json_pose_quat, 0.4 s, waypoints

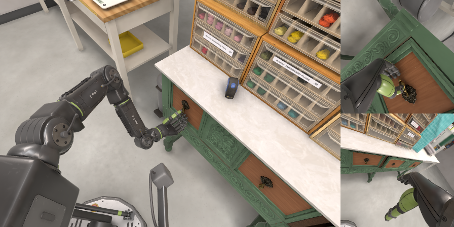R 426 10 448, 0 0 -100, 100 0 0, 96, tips 15 -12 123, 21 106 124, 4 106 125, -13 107 122, -28 104 102. L 374 556 86, 66 63 41, -30 -28 91, 28, tips 15 -25 124, 21 -68 125, 4 -68 126, -12 -69 122, -28 -71 109. Camera 354 13 892, -3 56 -83, 100 8 2
{"right": {"position": [0.426, 0.010, 0.448], "rotation": [0.000, 0.707, 0.707, -0.001], "gripper": 0.096, "thumb": [0.015, -0.012, 0.123], "index": [0.021, 0.106, 0.124], "middle": [0.004, 0.106, 0.125], "ring": [-0.013, 0.107, 0.122], "little": [-0.028, 0.104, 0.102]}, "left": {"position": [0.374, 0.556, 0.086], "rotation": [0.332, 0.212, 0.500, 0.772], "gripper": 0.028, "thumb": [0.015, -0.025, 0.124], "index": [0.021, -0.068, 0.125], "middle": [0.004, -0.068, 0.126], "ring": [-0.012, -0.069, 0.122], "little": [-0.028, -0.071, 0.109]}}

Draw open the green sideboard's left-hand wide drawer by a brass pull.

{"right": {"position": [0.427, 0.010, 0.448], "rotation": [0.000, 0.707, 0.707, 0.000]}, "left": {"position": [0.367, 0.549, 0.123], "thumb": [0.014, -0.025, 0.124]}}
